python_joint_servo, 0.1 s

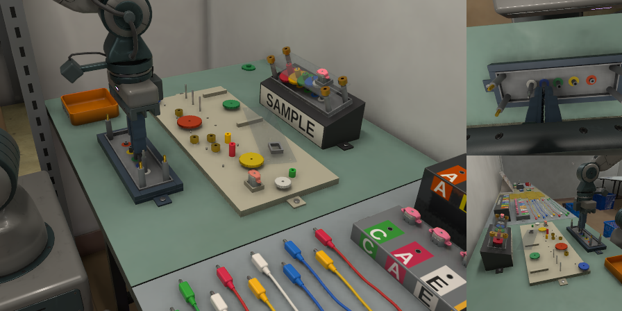R joints 10 -16 3 139 1 57 -8, 303 -27 875, 0 0 -100, -1 100 0, 2. Torso joints 333. Camera 112 -695 1275, 41 74 -53, 88 -48 1
arm.servo_j([0.183, -0.280, 0.060, 2.432, 0.020, 0.988, -0.143])
arm.gripper.move(0.002)
torso.move(0.333)

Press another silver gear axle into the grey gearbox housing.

arm.servo_j([0.183, -0.284, 0.060, 2.428, 0.020, 0.997, -0.143])
arm.gripper.move(0.000)
